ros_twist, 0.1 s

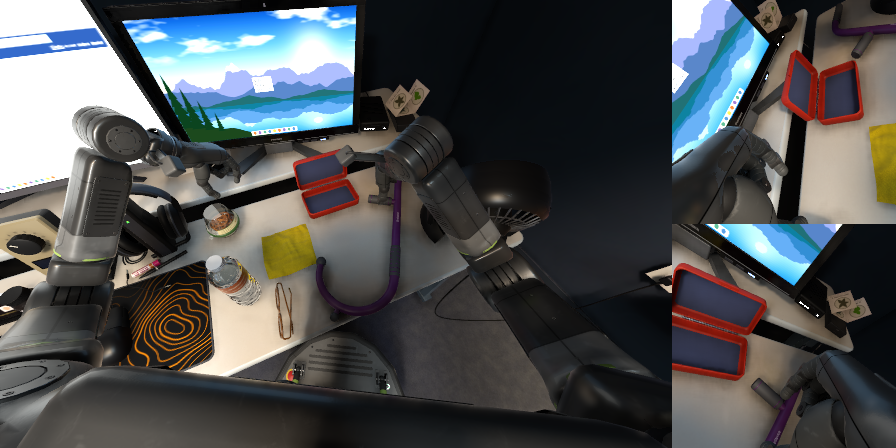R 481 -60 179, -1 0 -100, 100 6 -1, 30, tips 15 15 124, 15 77 125, 6 44 74, -10 40 66, -21 39 59. L 459 313 181, 0 0 -100, -86 51 0, 29, tips 15 -16 124, 16 -76 125, 6 -44 74, -10 -40 66, -21 -39 59. Base. Camera 106 9 584, 55 6 -83, 9 -100 -1

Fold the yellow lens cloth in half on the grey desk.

right_twist: {linear: {x: -0.021, y: 0.055, z: -0.037}, angular: {x: 0.02, y: 0.00, z: 0.10}}
right_gripper: {position: 0.029}
right_thumb: {thumb_x: 0.000, thumb_y: -0.032, thumb_z: 0.000}
right_index: {index_x: 0.000, index_y: 0.000, index_z: 0.000}
right_middle: {middle_x: 0.000, middle_y: 0.000, middle_z: 0.000}
right_ring: {ring_x: 0.000, ring_y: 0.000, ring_z: 0.000}
right_little: {little_x: 0.000, little_y: 0.000, little_z: 0.000}
left_twist: {linear: {x: -0.040, y: -0.030, z: -0.027}, angular: {x: 0.01, y: 0.00, z: -0.67}}
left_gripper: {position: 0.023}
left_thumb: {thumb_x: 0.000, thumb_y: -0.033, thumb_z: -0.010}
left_index: {index_x: 0.000, index_y: 0.063, index_z: -0.010}
left_middle: {middle_x: 0.002, middle_y: 0.010, middle_z: -0.013}
left_ring: {ring_x: 0.000, ring_y: 0.000, ring_z: 0.000}
left_little: {little_x: 0.000, little_y: 0.000, little_z: 0.000}
cmd_vel: {linear: {x: 0.000, y: 0.000}, angular: {z: 0.00}}
